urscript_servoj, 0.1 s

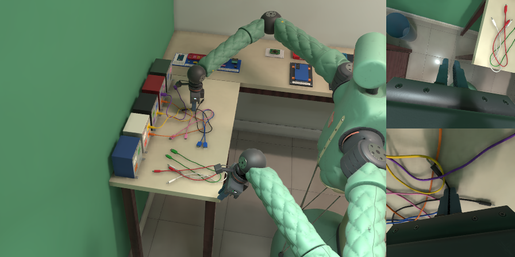R joints 95 54 -105 107 -93 76 -136, 762 -288 16, 5 1 -100, 17 -99 0, 2. L joints 113 84 -102 141 -101 81 -123, 556 377 198, 43 -1 -91, -2 -100 0, 12. Torso joints 559. Base. Camera 519 1299 1366, 11 -72 -68, -99 -16 1
servoj([1.6600, 0.9387, -1.8375, 1.8655, -1.6157, 1.3272, -2.3796]) # right
rq_move(251) # right
servoj([1.9738, 1.4640, -1.7717, 2.4597, -1.7599, 1.4130, -2.1502]) # left
rq_move(228) # left
set_torso([0.559])
set_base([0.000, 0.000, 0.0000])

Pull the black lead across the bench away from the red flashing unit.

servoj([1.6762, 0.9789, -1.8397, 1.9156, -1.6142, 1.3391, -2.4062]) # right
rq_move(255) # right
servoj([1.9698, 1.4655, -1.7751, 2.4619, -1.7667, 1.4090, -2.1486]) # left
set_torso([0.562])
set_base([0.000, 0.000, 0.0003])
